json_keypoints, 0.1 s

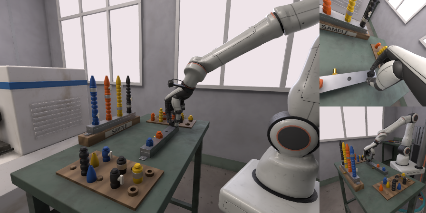R 507 58 874, 1 0 -100, 97 -26 1, 13, tips 20 43 176, 22 91 178, 9 63 99, -14 58 88, -31 58 79. Base. Camera -11 609 1108, 73 -65 -20, -66 -75 1
{"arm": {"points": [505.5, 58.2, 993.9, 490.8, 61.8, 873.8, 522.3, 53.5, 874.1], "thumb": [20.3, 43.0, 176.5], "index": [22.3, 90.6, 177.9], "middle": [9.1, 63.1, 99.0], "ring": [-14.2, 57.9, 88.2], "little": [-31.1, 58.4, 79.4]}, "base": [0.0, 0.0, 0.000]}

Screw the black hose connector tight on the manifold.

{"arm": {"points": [505.7, 58.0, 993.8, 491.1, 61.6, 873.6, 522.1, 53.4, 873.9], "thumb": [8.3, 45.0, 176.5], "index": [33.3, 89.6, 177.8], "middle": [9.0, 63.0, 98.1], "ring": [-14.3, 57.9, 88.3], "little": [-30.7, 58.4, 79.5]}}
